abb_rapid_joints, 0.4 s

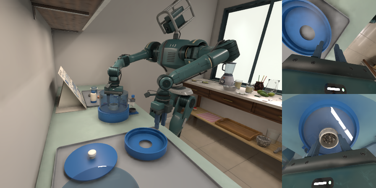R joints 74 4 -89 56 -104 81 0, 545 -10 84, 0 -1 -100, 79 -61 0, 56. L joints 96 54 -124 90 -86 61 -52, 476 341 85, 0 0 -100, -100 -8 0, 36. Torso joints 432. Base. Camera 920 743 407, -59 -75 -28, -79 60 6
T_ROB_R: MoveAbsJ [74.0,4.1,-88.5,55.6,-103.6,81.5,0.1], vmax, fine, tool0;
T_ROB_R: g_MoveTo 56.4;
T_ROB_L: MoveAbsJ [96.0,54.2,-123.6,89.9,-86.2,61.3,-51.5], vmax, fine, tool0;
T_ROB_L: g_MoveTo 36.1;
Set_torso [431.5];
Set_base [0.0,0.0,0.0];

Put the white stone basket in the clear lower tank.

T_ROB_R: g_MoveTo 70.4;
